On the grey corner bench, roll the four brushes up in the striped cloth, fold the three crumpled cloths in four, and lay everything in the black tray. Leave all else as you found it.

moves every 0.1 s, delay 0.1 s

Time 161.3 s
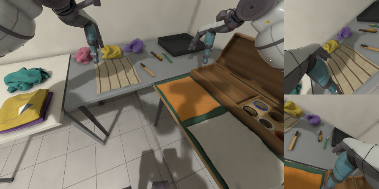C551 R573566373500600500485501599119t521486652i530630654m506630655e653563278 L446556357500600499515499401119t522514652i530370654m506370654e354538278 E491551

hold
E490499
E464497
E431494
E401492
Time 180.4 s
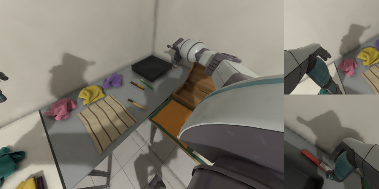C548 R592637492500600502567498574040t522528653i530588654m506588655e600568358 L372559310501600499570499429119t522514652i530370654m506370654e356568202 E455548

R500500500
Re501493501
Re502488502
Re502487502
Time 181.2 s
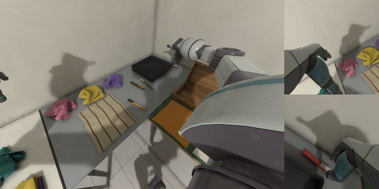C548 R593637492500600502567498574040t522528653i530588654m506588655e601562360 L372559310501600499571499429119t522514652i530370654m506370654e356568202 E455548

Re499489502
hold
Re499490502
R500500500
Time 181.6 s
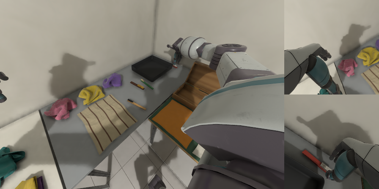C548 R592637492500600502567498574040t522528653i530588654m506588655e601558361 L372559310501600499570499429119t522514652i530370654m506370654e356568202 E455548

Re499489501
Re498488502
hold
Re498491502
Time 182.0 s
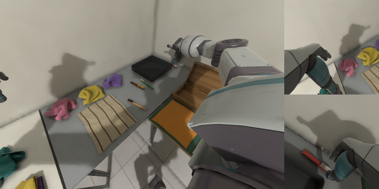C548 R593637492500600502567498574040t522528653i530588654m506588655e600553362 L372559310501600499571499429119t522514652i530370654m506370654e356568202 E455548

hold
Re497489502
hold
R499499500e497489501
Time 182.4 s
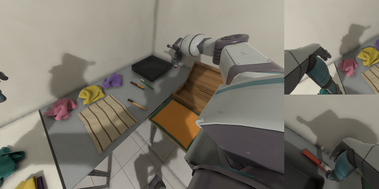C548 R593637492500600502567498574040t522528653i530588654m506588655e599550362 L372558310501600499570499429119t522514652i530370654m506370654e356568202 E455548

Re495489504
hold
Re496491502
Re495489503
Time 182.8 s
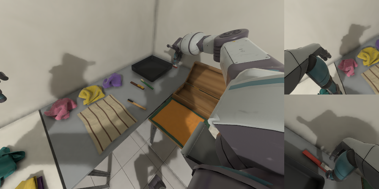C548 R593637492500600502567499574040t522528653i530588654m506588655e597545364 L372559310501600499571499429119t522514652i530370654m506370654e356568202 E455548

Re494488503
Re494490503
Re494491503
R500500500
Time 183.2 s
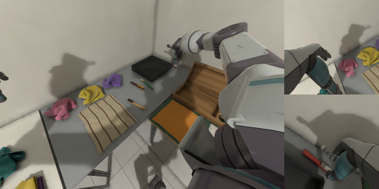C548 R592637492500600502567499574040t522528653i530588654m506588655e595541365 L372559310501600499570499429119t522514652i530370654m506370654e356568202 E455548

hold
hold
hold
R500502500
R500504500
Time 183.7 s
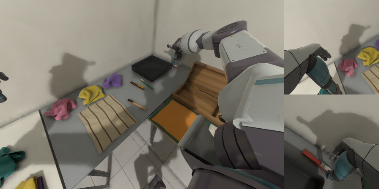C548 R593637492500600502567499574040t522528653i530588654m506588655e595540365 L372559310501600499570499429119t522514652i530370654m506370654e356568202 E455548

R500506500
R500506500
R501506499499500500500e500507500
R501506499
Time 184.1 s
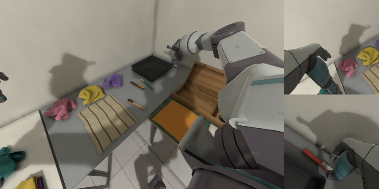C548 R592639492500600502567499574040t522528653i530588654m506588655e594541365 L372559310501600499570499429119t522514652i530370654m506370654e356568202 E455548

R502507499
R500506500
R500506500499500500500
R500500500500500500500t500499500
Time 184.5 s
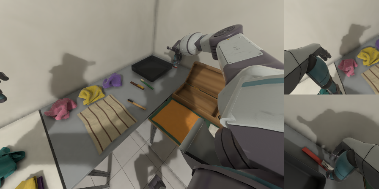C548 R593642492500600501567500574039t521529653i530588654m506588655e593543366 L372559310501600499570499429119t522514652i530370654m506370654e356568202 E455548

hold
R500498500
hold
hold
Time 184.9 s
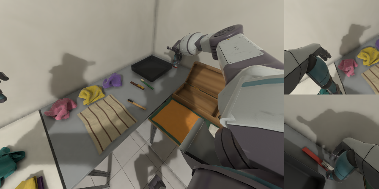C548 R593641492500600501567499574040t521528653i530588654m506588655e594543365 L372559310501600499570499429119t522514652i530370654m506370654e356568202 E455548

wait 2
R501501499499500500500
R502502498499499500500
R503503498
R503503498499499500500e504507499
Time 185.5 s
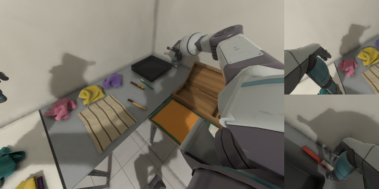C548 R594642491500600500567500575040t521528653i530588654m506588655e594543365 L372559310501600499570499429119t522514652i530370654m506370654e356568202 E455548

R502504499
R502505499
R500504500
R500503500
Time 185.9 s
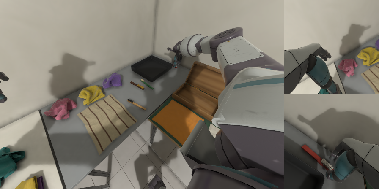C548 R594644491500600499566501575040t521528653i530588654m506588655e595545365 L372559310501600499570499429119t522514652i530370654m506370654e356568202 E455548

R500503500
R501504500
R500505500
R500505500
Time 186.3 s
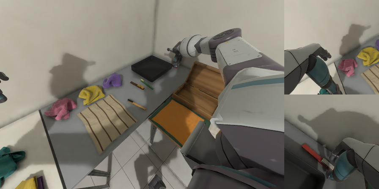C548 R594646491500600499566501575040t521528653i530588654m506588655e594546365 L372559310501600499570499429119t522514652i530370654m506370654e356568202 E455548

R499504500
R500504500
R500505500
R500505500
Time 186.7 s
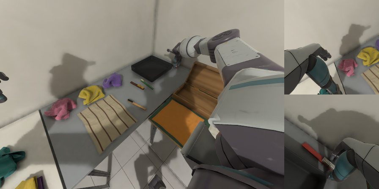C548 R594647491500600499566501575040t521528653i530588654m506588655e593547365 L372559310501600499570499429119t522514652i530370654m506370654e356568202 E455548

R500505500
R500500500
hold
hold
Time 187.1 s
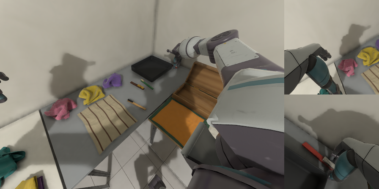C548 R594648491500600499566501575040t521528653i530588654m506588655e593548366 L372559310501600499570499429119t522514652i530370654m506370654e356568202 E455548

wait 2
Rm500500499
Rt500501500m500499499
Rt500505500i500497500m500495500
Ri500496500
Rt500505500i500496500m500496500
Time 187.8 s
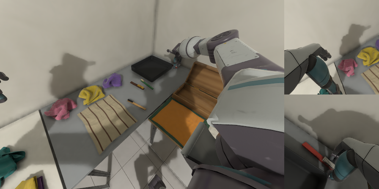C548 R594648491500600499566501575037t521529653i530587654m506586654e593548365 L372559310501600499570499429119t522514652i530370654m506370654e356568202 E455548

Rt500504500i500496500m500495500
Rt500504500i500496500m500495500
Rt500504500i500496500m500495500
Rt500504500i500496500m500495500
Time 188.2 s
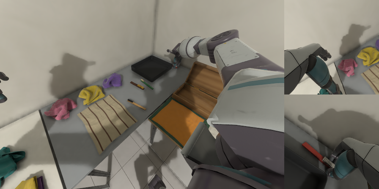C548 R594648491500600499566501575024t521536653i530581654m506579655e593548365 L372559310501600499570499429119t522514652i530370654m506370654e356568202 E455548

Rt500504500i500496500m500495500
Rt500505500i500496500m500495500
Rt500500499i500501500m500495500
Rt500503499i500499499m500499499
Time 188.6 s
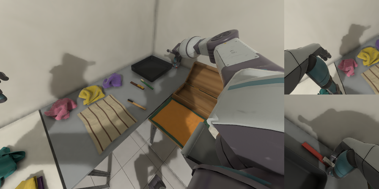C548 R594648491500600499566501575017t522539654i530578655m506574655e593548365 L372559310501600499570499429119t522514652i530370654m506370654e356568202 E455548

Rt500508498i500496499m500499499
Rt501513497i500493498m500498498
Ri500493498m500496498
Rt501512497i500493498
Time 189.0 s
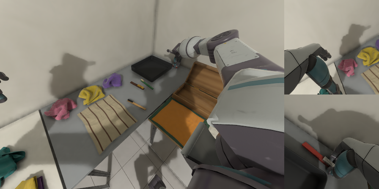C548 R594648491500600499566501575015t522540653i530578654m506574655e593548365 L372559310501600499570499429119t522514652i530370654m506370654e356568202 E455548

hold
hold
R500495500t501511497
R501490500
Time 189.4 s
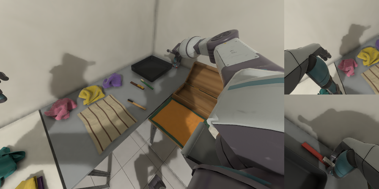C548 R594648491500600499566501575015t522540653i530577654m505574654e593548365 L372559310501600499570499429119t522514652i530370654m506370654e356568202 E455548

R501483500
R500479500500499500500
R500477500
R500478499
